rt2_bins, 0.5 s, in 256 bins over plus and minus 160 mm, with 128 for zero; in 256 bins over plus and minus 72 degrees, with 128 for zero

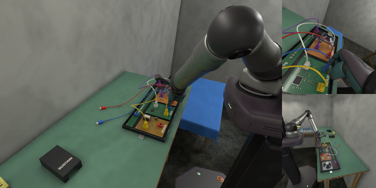R 371 -107 49, 19 -7 -98, -26 -97 2, 2, tips 15 36 123, 16 60 125, 6 45 63, -10 43 56, -22 42 51. Base. Camera 362 635 557, 19 -82 -53, -97 -25 4

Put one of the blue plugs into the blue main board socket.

0 128 129 124 127 129 123 254 128 128 128 128 128 128 128 128 128 128 128 128 128 128 128 128 128 128
